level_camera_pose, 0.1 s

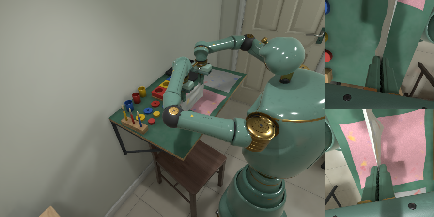R 160 651 982, 0 100 0, -79 0 61, 2. L 39 649 827, 0 100 1, 79 0 -61, 2. Base. Camera 1782, -8 65 76, 99 12 0
R540663495500600500421500561002 L510662457500600501579500439002 B500500500

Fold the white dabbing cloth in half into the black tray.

R540663496500600500421500561000 L510662457500600500579500439001 B500445499
